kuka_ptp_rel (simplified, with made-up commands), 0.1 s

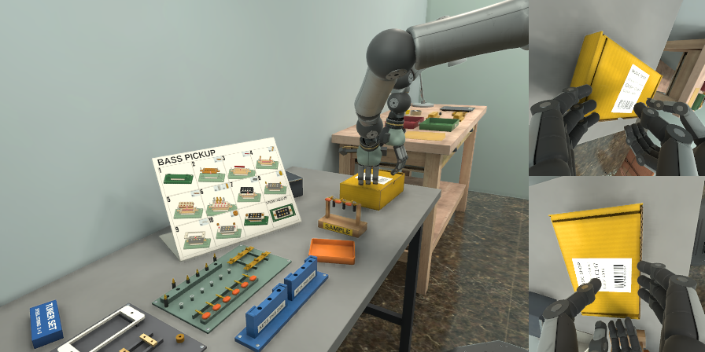R joints 93 17 -122 97 -57 -8 -8, 523 -76 121, 14 0 -99, -99 6 -14, 52, tips 0 -32 145, 23 38 147, 0 38 147, -23 39 147. L joints 80 35 -114 97 -25 -2 -107, 546 20 123, 18 -58 -80, 23 -76 61, 54, tips 0 34 145, 23 -44 146, 0 -38 146, -23 -33 147. Torso joints 863. Base. Camera 112 1217 516, 57 -76 -31, -81 -59 -4

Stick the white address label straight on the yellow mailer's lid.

R: PTP_REL {A1 3.13, A2 6.27, A3 -1.11, A4 4.57, A5 1.68, A6 1.05, A7 -2.96}
R: GRIP(59.8)
R: SET_ring({ring_x 0.0, ring_y -0.9, ring_z -0.8})
L: PTP_REL {A1 2.15, A2 2.82, A3 0.10, A4 2.49, A5 -1.33, A6 0.98, A7 0.22}
L: GRIP(60.4)
L: SET_index({index_x 0.0, index_y 3.6, index_z 0.4})
SET_torso({t1 -7.7})
